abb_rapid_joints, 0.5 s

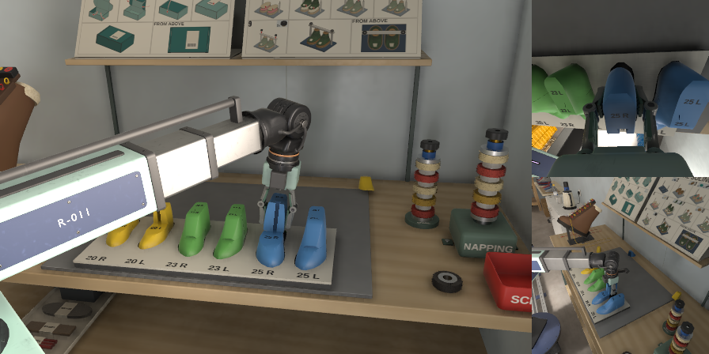R joints 0 95 92 92 6 -99 -34, 676 24 70, -7 10 -99, 57 -81 -12, 44. Torso joints 531. Base. Camera 38 -641 532, 63 68 -37, 73 -68 -2
MoveAbsJ [-0.1,94.9,92.2,92.0,5.9,-98.8,-34.5], vmax, fine, tool0;
g_MoveTo 43.7;
Set_torso [531.1];
Set_base [0.0,0.0,0.0];

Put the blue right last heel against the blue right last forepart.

MoveAbsJ [-2.2,94.8,84.2,84.0,0.6,-94.9,-32.9], vmax, fine, tool0;
g_MoveTo 32.4;
